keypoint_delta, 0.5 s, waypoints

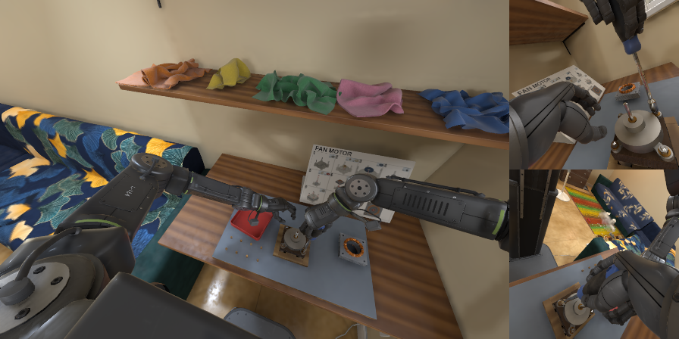R 181 504 223, 6 100 -4, -98 6 -16, 21, tips 12 21 104, 21 53 105, 5 56 105, -8 36 47, -18 35 43. L 128 601 323, 48 86 -18, -86 43 -26, 26, tips 12 -20 104, 20 -59 106, 5 -58 105, -8 -34 55, -18 -33 50. Base. Camera 752, 0 71 70, 100 0 0

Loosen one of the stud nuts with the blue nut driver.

R506499505463500467508498517t501511497i499495498m501494498r500499500l500500500 L500500500497502498504498501t500500500i500500499m500500500r500500500l500500499 B500500500
